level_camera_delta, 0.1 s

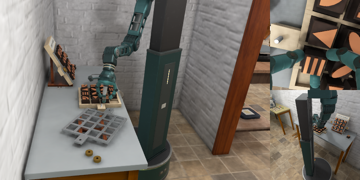R -107 592 1197, -7 100 5, 3 -4 100, 42, tips 0 -29 152, 26 15 152, -25 15 152. Base. Camera 637, 4 41 91, 100 -9 0

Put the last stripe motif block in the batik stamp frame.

R499489500499500500512t500492500i506504500m494504500 B500500500
